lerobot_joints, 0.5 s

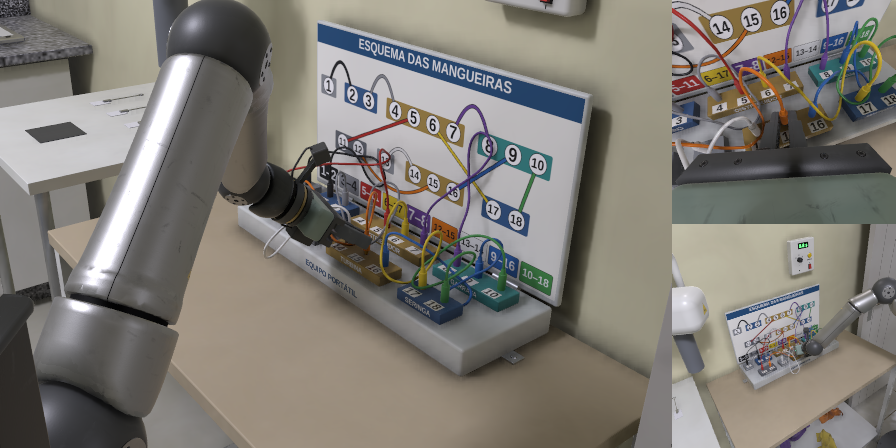R joints 19 43 19 98 -93 55 -52, 658 -213 94, 35 -74 -57, -91 -42 -1, 11. Torso joints 457. Base. Camera -427 -232 639, 90 5 -43, 6 -100 1
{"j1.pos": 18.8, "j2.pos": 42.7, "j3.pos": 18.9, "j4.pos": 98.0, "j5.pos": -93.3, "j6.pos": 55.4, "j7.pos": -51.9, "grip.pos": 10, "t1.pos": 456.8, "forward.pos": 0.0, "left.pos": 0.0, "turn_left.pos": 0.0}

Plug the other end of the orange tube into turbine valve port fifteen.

{"j1.pos": 18.5, "j2.pos": 44.3, "j3.pos": 18.3, "j4.pos": 97.9, "j5.pos": -94.3, "j6.pos": 54.9, "j7.pos": -50.4, "grip.pos": 0, "t1.pos": 456.4, "forward.pos": -0.1, "left.pos": 0.0, "turn_left.pos": 0.0}
